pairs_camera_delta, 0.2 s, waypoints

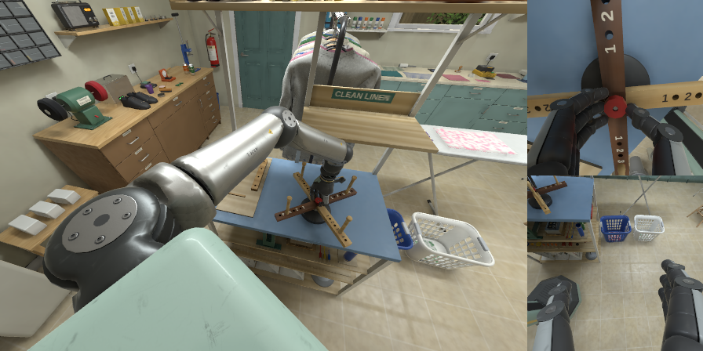R 596 497 118, 22 5 97, 97 7 -23, 126, tips 0 -75 145, 23 74 147, 0 74 147, -23 74 147. L 260 115 831, 0 69 72, 20 71 -68, 27, tips 0 24 145, 23 -18 146, 0 -22 147, -23 -16 145. Base. Head 42 46. Camera 1613, 0 -70 -72

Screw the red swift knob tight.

R: position x=+0 y=+0 z=+0 rotation rx=+0.0 ry=+0.1 rz=-0.1 | L: position x=+0 y=-1 z=+1 rotation rx=+0.1 ry=-0.3 rz=-0.4 grip=+3 thumb thumb_x=+0 thumb_y=+1 thumb_z=+0 index index_x=+0 index_y=-2 index_z=+0 middle middle_x=+0 middle_y=-2 middle_z=+0 ring ring_x=+0 ring_y=-2 ring_z=+0 | base forward=+0 left=+0 turn_left=+0.0 | head pan=-0.1 tilt=+0.0
